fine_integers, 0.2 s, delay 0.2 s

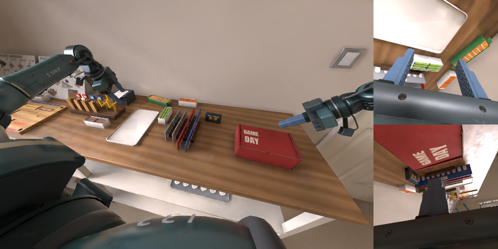R 587 -123 176, -4 71 -70, -100 -6 0, 0. L 459 582 192, 42 -5 -91, 80 49 34, 66. Base. Head 27 40. Camera 105 38 476, 68 35 -64, 45 -89 0
58707,-12289,17645,-18148,17147,7572,0,45857,58216,19201,13937,23478,2438,6616,0,0,0,4683,6988

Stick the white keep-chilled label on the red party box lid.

58705,-12262,17649,-18154,17151,7568,0,45852,58245,19180,13933,23474,2435,6616,-1980,6775,-477,4677,6989
